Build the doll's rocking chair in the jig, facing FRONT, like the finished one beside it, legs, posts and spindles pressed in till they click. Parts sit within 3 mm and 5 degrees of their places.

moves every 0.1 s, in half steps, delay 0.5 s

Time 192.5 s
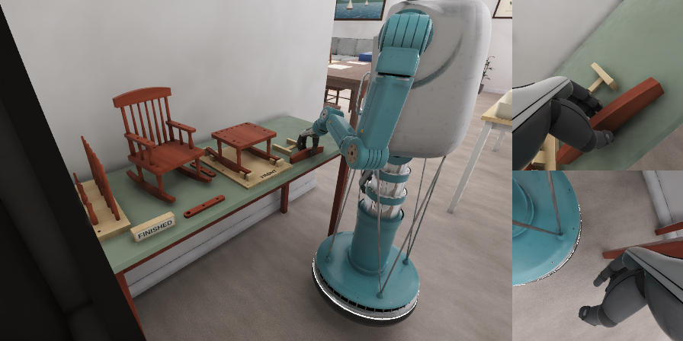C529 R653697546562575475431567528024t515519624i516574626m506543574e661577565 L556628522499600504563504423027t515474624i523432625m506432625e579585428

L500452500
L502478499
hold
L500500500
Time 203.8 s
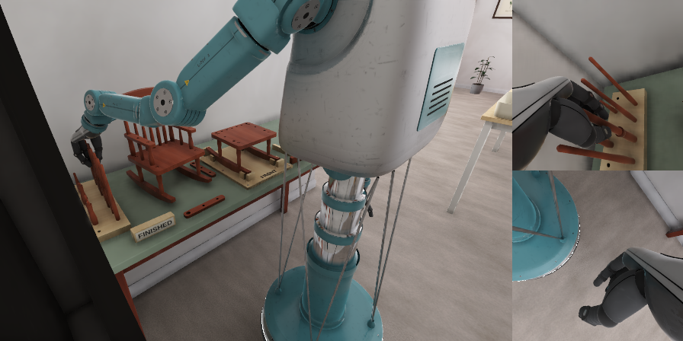C529 R613679476550575456444567549024t515519624i516574626m506543574e630560479 L373598440500600500598500482007t515465624i524441625m506445626e458541397

Lt501491498
hold
Li498506498
Li498507498
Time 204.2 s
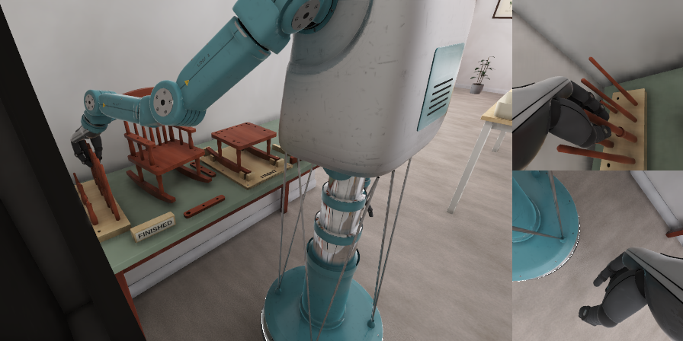C529 R613679476550575456444567549024t515519624i516574626m506543574e630560479 L373598440500600500598500482004t515464624i524443625m506447625e458541397

hold
hold
L500478500
L500454500500502500500
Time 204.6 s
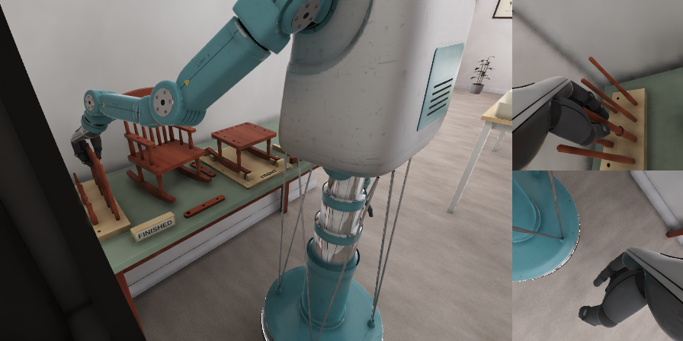C529 R613679476550575456444567549024t515519624i516574626m506543574e630560479 L373598440500600500598500482001t515461624i524442625m506448624e458541397

L502434499500504500500
L506422501500504500500
L512410504500506500500
L519400504500508500500
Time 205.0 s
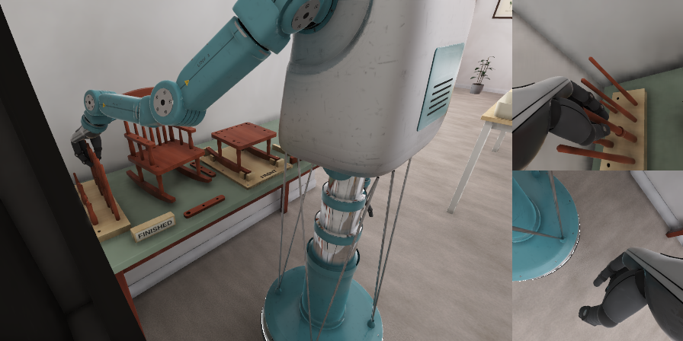C529 R613679476550575456444567549024t515519624i516574626m506543574e630560479 L373598440500600500598500482001t515462624i524442625m506449624e458541397

L530398507500510500500
L541400509499510503500
L553406511499510503500
L564412514500512500500
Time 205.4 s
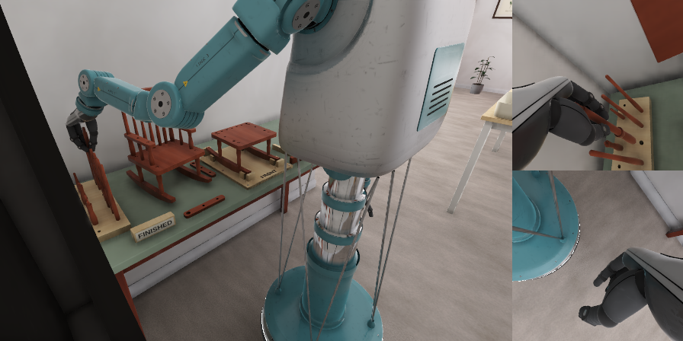C529 R613679476550575456444567549024t515519624i516574626m506543574e630560479 L373583440499600500598501479001t515462624i524442625m506449624e458541395

L573422517500514500500
L582430521499516503500t502492497m500501500
L590440528499518503500e503504501
L592450536501520502500
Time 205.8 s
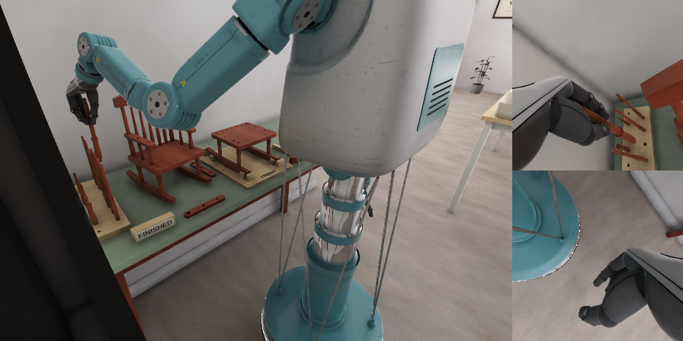C529 R613679476550575456444567549024t515519624i516574626m506543574e630560479 L381562442497600500596503473001t515462624i524442625m506449624e457541391

L592462543501522502500
L591472553501526502500
L589484564500530504500
L586494570502532506500
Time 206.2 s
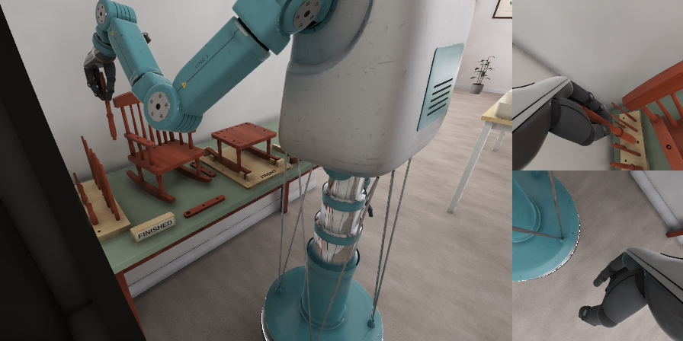C529 R613679476550575456444567549024t515519624i516574626m506543574e630560479 L396545445495600501593505463001t515461624i524442625m506449624e457541390

L581506574503532505500
L576516577503532505500
L573522579503532505500
L569524581505532504500
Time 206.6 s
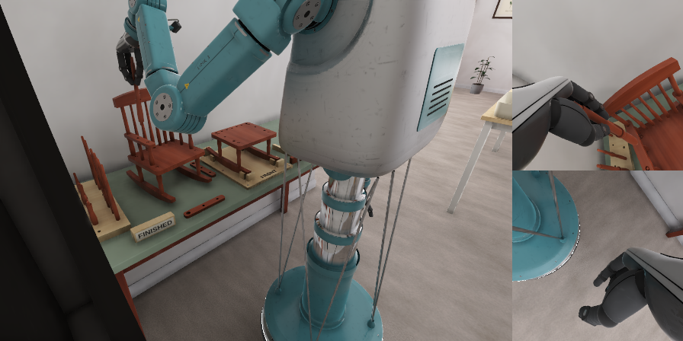C529 R613679476550575456444567549024t515519624i516574626m506543574e630560479 L416538455492600502585508447001t515461623i524442625m506449624e459543393

L569524581505530504500
L569524581505526504500
L569520581504522502500
L569518581504518502500e508492535
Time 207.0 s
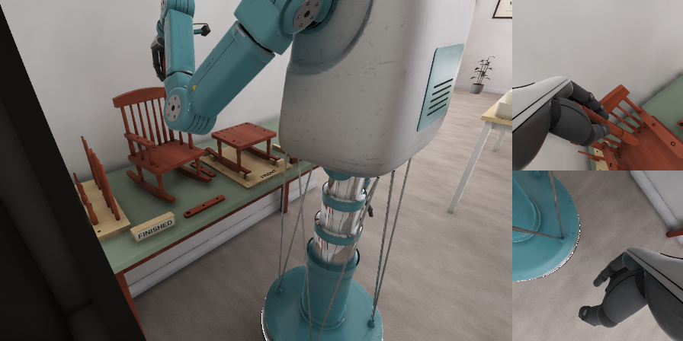C529 R613679476550575456444567549024t515519624i516574626m506543574e630560479 L433540470488599506570513429001t515461623i524442625m506449624e463546400

L570516583504512502500e497480535
L569516581503508501500e488470541
L571518580e489462545
L573524576e502468551
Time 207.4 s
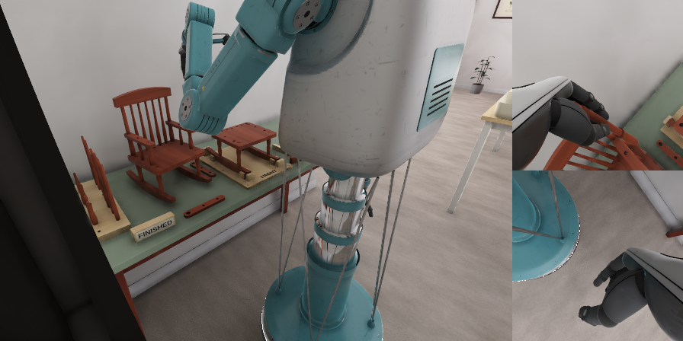C529 R613679476550575456444567549024t515519624i516574626m506543574e630560479 L447545488487599511554517417001t515461623i524442625m506449625e469548406

L576528573e529484555
L578534569e548496555
L580536565t502493498i499508497m500500501e553498552
L577538560e538484547
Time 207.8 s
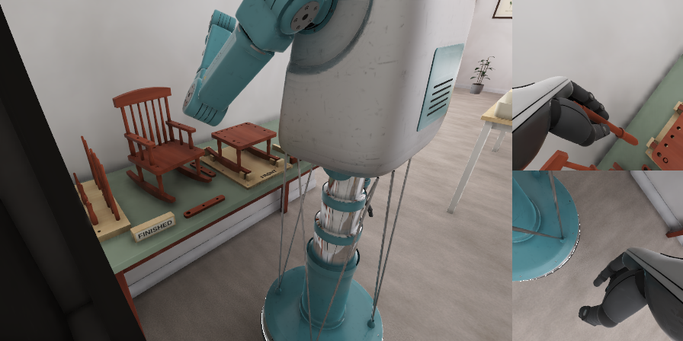C529 R613679476550575456444567549024t515519624i516574626m506543574e630560479 L462548505487598514546518413001t515461623i524442625m506449625e470545415

L566534550e519474540
L550528537e506470532
L528516518e502482518
L509504506
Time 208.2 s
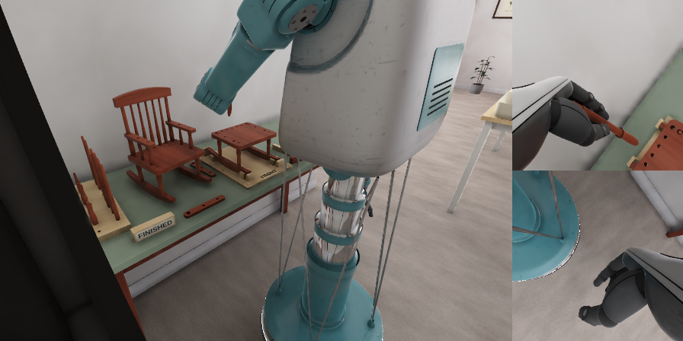C529 R613679476550575456444567549024t515519624i516574626m506543574e630560479 L479555520487598514546518413001t515461623i524442625m506449625e475540427

L500500500t502494498i498506498m500500499
Lt502496499i498505498
hold
hold
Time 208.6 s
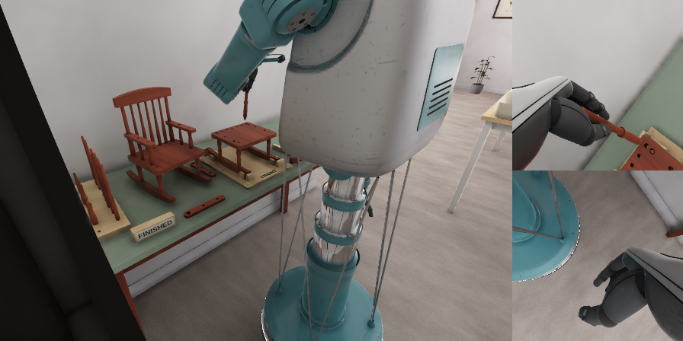C529 R613679476550575456444567549024t515519624i516574626m506543574e630560479 L491561530487598514546518413001t515462624i525443625m506448626e480536435

L507512488505500504500t502494498i499506498e490506488
L515524479509500506500t502493498i499507498e481510479
L512522482e486510483
L505512492503500501500e495506492
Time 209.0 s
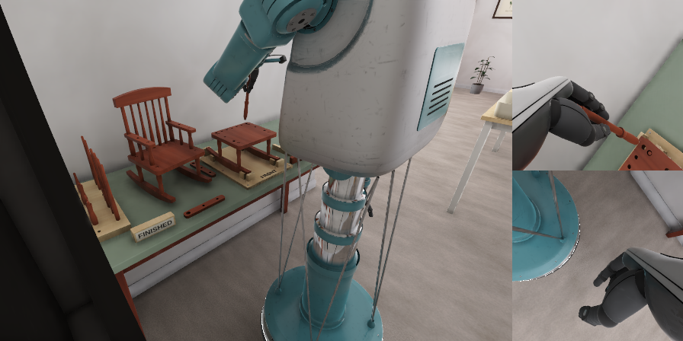C529 R613679476550575456444567549024t515519624i516574626m506543574e629560479 L492562530487598514546518413001t515462624i524442625m506448625e480535436

L503508498m500501500
L503506498
L502504496
L501502497499500498500
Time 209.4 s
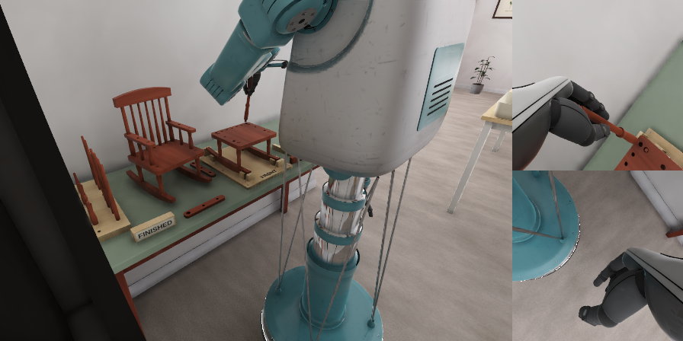C529 R613679476550575456444567549024t515519624i516574626m506543574e629560479 L494565527485597518546523414001t515462624i525443625m506448625e478536434

L494500506494500494500
L486498516488500489500
L481498522486500485500e495466525
L481498522486500485500e489458526
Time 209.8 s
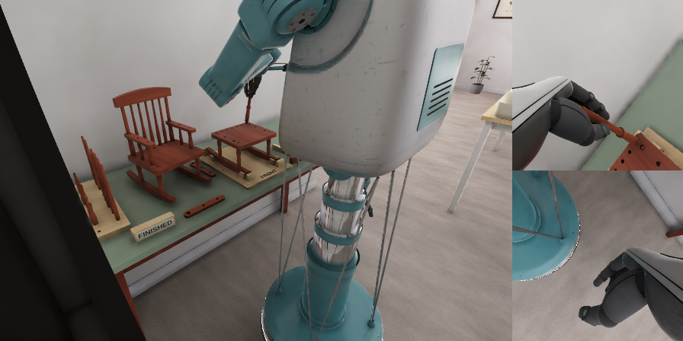C529 R613679476550575456444567549024t515519624i516574626m506543574e630560479 L494566527485597519546524414001t515462624i525443625m506448625e478537433

L482502516488500489500e490462521
L486504511492500491500e493474514
hold
Lt503492497i498508497
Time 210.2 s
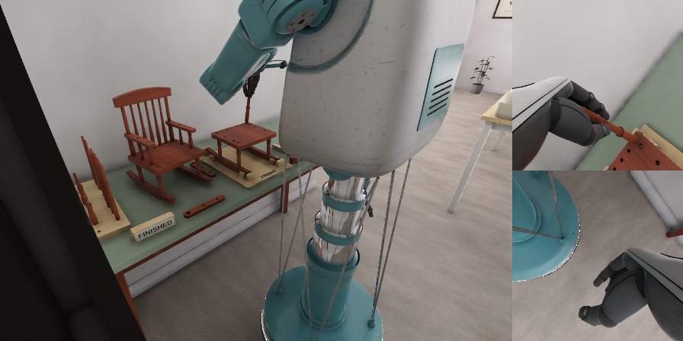C529 R613679476550575456444567549024t515519624i516574626m506543574e630560479 L493566528490599513547516413001t515462624i525443625m506449625e478536434

L500502500t503490497
Lt503489496i497509496m500502499
hold
L500504500
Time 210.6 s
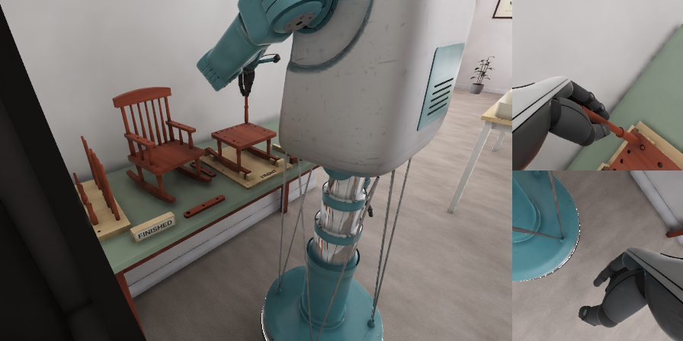C529 R613679476550575456444566549024t515519624i516574626m506543574e629560479 L490566531498600505548506412001t515462624i525443625m506449625e476528439

L498506501498500501500t503490497i498510497e497494502
L498508501e495490503
L498508501e494490502
L500510500t502495498i499505498m500501500e494494499
Lt500499500i500499500m500499500
L499506498t500501500i500498500
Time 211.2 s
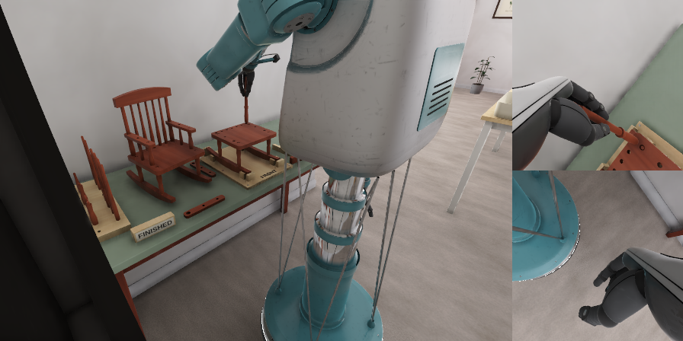C529 R613679476550575456444567549024t515519624i516574626m506543574e630560479 L490566531498600506548506412000t515461623i524443625m506449625e476528439

Lt500501500i499498500m500498500
Lt500502499i499498499m500497500
Lt500503499i500498499m500496500
Lt500509501i500492500m500486501
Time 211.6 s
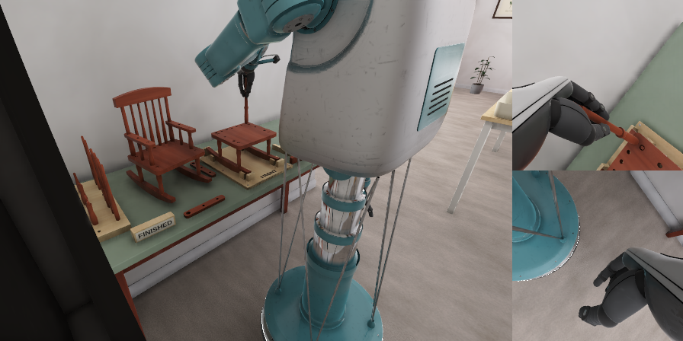C529 R613679476550575456444567549024t515519624i516574626m506543574e630560479 L490567532498600505547506412000t515461624i524443625m506449625e475526439

Lm500487501
Li500496501m500491501
Li500501500
L500490500
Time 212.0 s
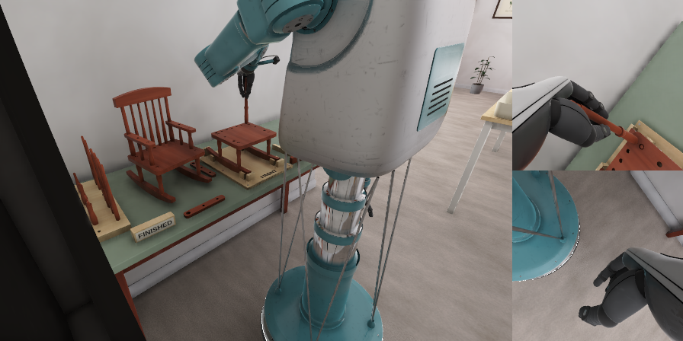C529 R613679476550575456444567549024t515519624i516574626m506543574e630560479 L490568531498600505548505412004t515463624i524440625m506448624e475526439

L500472500e486474504
L500458500e481464508
L500452500e485468507
L493452500499500498500
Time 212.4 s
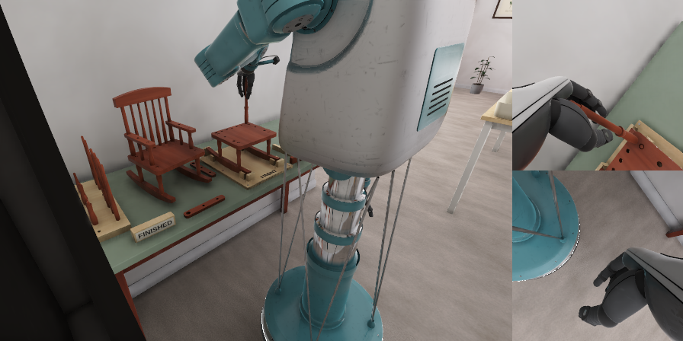C529 R613679476550575456444567549024t515519624i516574626m506543574e630560479 L490568531498600505548505412023t514471624i524432625m506434625e475526439

L478452500
L472452504496500498500
L474450512493500497500e495458515
L491454520493500497500e504448524
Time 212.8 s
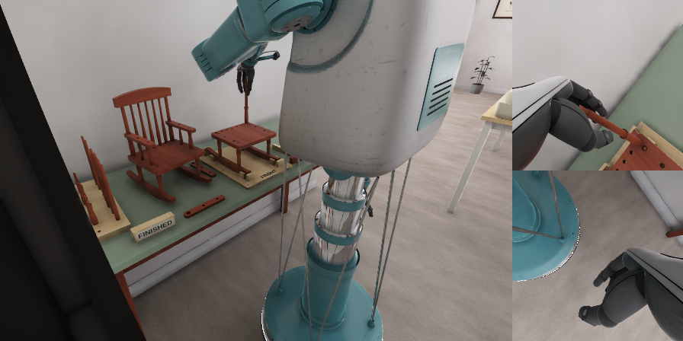C529 R613679476550575456444567549024t515519624i516574626m506543574e630560479 L490563531497600505548506412023t515472624i524434625m506434625e473522440

L512464526e514446529
L521476522497500499500e520464523
L512488511e512482511
hold
